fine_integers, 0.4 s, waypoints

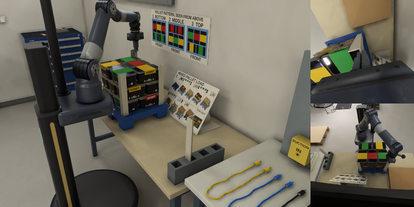R 508 343 395, 0 0 -100, 100 9 0, 3. Base. Camera -231 -1309 841, 43 79 -44, 88 -48 -2
50771,34306,39514,21189,23150,27,306,0,0,0

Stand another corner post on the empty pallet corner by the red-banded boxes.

50771,34306,39114,21083,23301,-26,6,2,19,0
